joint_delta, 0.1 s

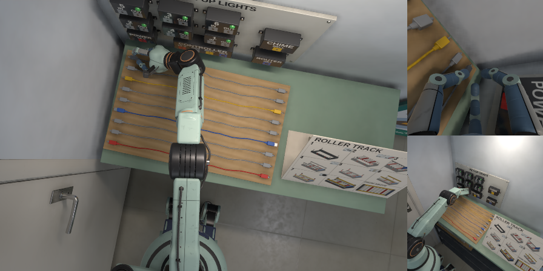R joints -8 63 49 66 59 -48, 688 305 923, 15 83 -54, 90 12 42, 26, tips 0 -21 147, 18 11 147, -18 10 147. Torso joints 270. Base. Camera 347 27 2015, 8 -1 -100, 17 -98 2

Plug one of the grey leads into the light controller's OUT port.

R498500508513490494499t500500500i500499499m500500499 B500500500
